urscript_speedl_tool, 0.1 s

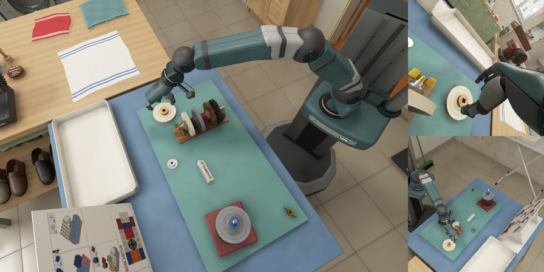R -191 684 488, -4 99 15, -96 1 -27, 45, tips 15 6 125, 15 87 125, 6 43 74. Base. Camera 1647, -4 89 46, 100 4 0

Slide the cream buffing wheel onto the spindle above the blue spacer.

speedl(in_tool([-0.023, -0.001, 0.050, 0.05, -0.04, -0.02]), a=5)
rq_move(137)
set_thumb([0.000, 0.000, 0.000])
set_index([0.000, 0.000, 0.000])
set_middle([0.000, 0.000, 0.000])
set_base([0.000, 0.000, 0.00])
